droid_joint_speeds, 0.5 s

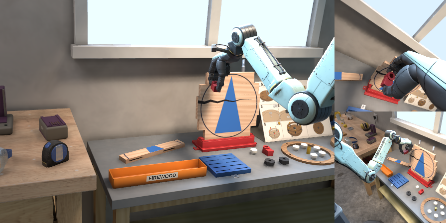R joints 4 16 112 -15 -87 22, 662 -73 314, 13 -1 -99, 87 -49 12, 42, tips 19 25 148, 31 86 150, 7 85 150, -13 52 68. Torso joints 733. Base. Camera -282 992 638, 72 -62 -31, -64 -77 6

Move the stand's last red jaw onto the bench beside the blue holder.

[-0.25, -0.05, -0.59, -0.32, 0.33, 0.64, 0.77, 0.000, 0.000, 0.000, 0.000, 0.000, 0.000, 0.000, 0.000, 0.000, 0.000, 0.000, 0.000, 0.000, 0.000, 0.000, 0.000]
